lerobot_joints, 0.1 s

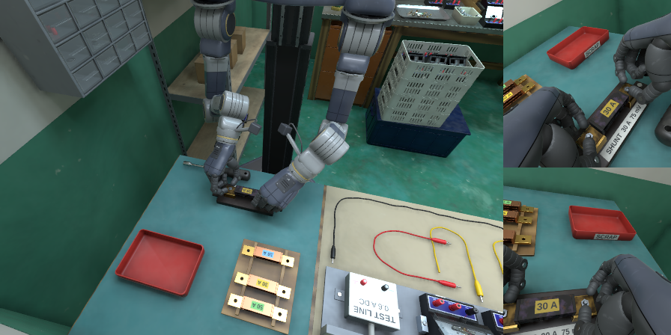R joints 8 12 -40 115 -17 -89 66, 461 -63 40, 19 32 -93, 86 -50 0, 6, tips 17 32 106, 18 62 108, 6 43 74, -10 40 66, -21 39 60. L joints -3 21 -4 101 32 -91 -6, 463 36 40, -19 -32 -93, -86 51 0, 6, tips 18 -32 106, 18 -62 108, 6 -43 74, -10 -40 66, -21 -39 59. Torso joints 521. Base. Camera 847 106 633, -62 -17 -77, -25 97 0
{"right_j1.pos": 8.0, "right_j2.pos": 11.9, "right_j3.pos": -40.0, "right_j4.pos": 114.7, "right_j5.pos": -16.6, "right_j6.pos": -88.9, "right_j7.pos": 66.4, "right_grip.pos": 6, "right_thumb_x.pos": 17.4, "right_thumb_y.pos": 31.6, "right_thumb_z.pos": 106.4, "right_index_x.pos": 17.9, "right_index_y.pos": 62.2, "right_index_z.pos": 108.1, "right_middle_x.pos": 6.4, "right_middle_y.pos": 43.4, "right_middle_z.pos": 74.4, "right_ring_x.pos": -9.8, "right_ring_y.pos": 40.1, "right_ring_z.pos": 66.3, "right_little_x.pos": -21.4, "right_little_y.pos": 39.1, "right_little_z.pos": 59.7, "left_j1.pos": -3.5, "left_j2.pos": 20.5, "left_j3.pos": -3.9, "left_j4.pos": 101.1, "left_j5.pos": 31.7, "left_j6.pos": -90.5, "left_j7.pos": -6.4, "left_grip.pos": 6, "left_thumb_x.pos": 17.9, "left_thumb_y.pos": -32.0, "left_thumb_z.pos": 106.1, "left_index_x.pos": 17.9, "left_index_y.pos": -61.8, "left_index_z.pos": 107.9, "left_middle_x.pos": 6.4, "left_middle_y.pos": -43.3, "left_middle_z.pos": 74.3, "left_ring_x.pos": -9.6, "left_ring_y.pos": -40.2, "left_ring_z.pos": 65.6, "left_little_x.pos": -21.4, "left_little_y.pos": -39.1, "left_little_z.pos": 59.2, "t1.pos": 521.4, "forward.pos": 0.0, "left.pos": 0.0, "turn_left.pos": 0.0}

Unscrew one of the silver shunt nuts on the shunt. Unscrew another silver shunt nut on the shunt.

{"right_j1.pos": 8.2, "right_j2.pos": 11.1, "right_j3.pos": -40.0, "right_j4.pos": 114.3, "right_j5.pos": -17.0, "right_j6.pos": -87.9, "right_j7.pos": 66.4, "right_grip.pos": 6, "right_thumb_x.pos": 18.1, "right_thumb_y.pos": 31.1, "right_thumb_z.pos": 106.2, "right_index_x.pos": 17.4, "right_index_y.pos": 62.0, "right_index_z.pos": 108.3, "right_middle_x.pos": 5.8, "right_middle_y.pos": 43.4, "right_middle_z.pos": 73.7, "right_ring_x.pos": -9.9, "right_ring_y.pos": 40.0, "right_ring_z.pos": 66.3, "right_little_x.pos": -21.3, "right_little_y.pos": 39.1, "right_little_z.pos": 59.8, "left_j1.pos": -3.5, "left_j2.pos": 20.1, "left_j3.pos": -4.0, "left_j4.pos": 100.9, "left_j5.pos": 31.6, "left_j6.pos": -89.9, "left_j7.pos": -6.7, "left_grip.pos": 6, "left_thumb_x.pos": 18.0, "left_thumb_y.pos": -31.6, "left_thumb_z.pos": 106.6, "left_index_x.pos": 17.9, "left_index_y.pos": -62.0, "left_index_z.pos": 107.9, "left_middle_x.pos": 6.3, "left_middle_y.pos": -43.3, "left_middle_z.pos": 74.4, "left_ring_x.pos": -9.6, "left_ring_y.pos": -40.2, "left_ring_z.pos": 65.7, "left_little_x.pos": -21.3, "left_little_y.pos": -39.1, "left_little_z.pos": 59.3, "t1.pos": 521.4, "forward.pos": 0.0, "left.pos": 0.0, "turn_left.pos": 0.0}
